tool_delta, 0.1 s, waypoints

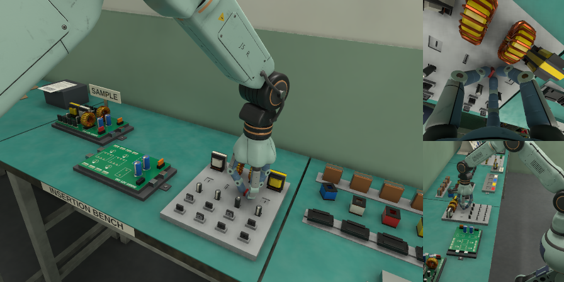R 114 418 527, 0 100 0, 89 -1 -46, 13, tips 0 -15 146, 12 7 146, -13 7 146. Base. Camera 432, 3 48 88, 100 -6 0

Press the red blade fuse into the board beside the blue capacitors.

R500499501500500500487t500503500i497498500m503498500 B500500500
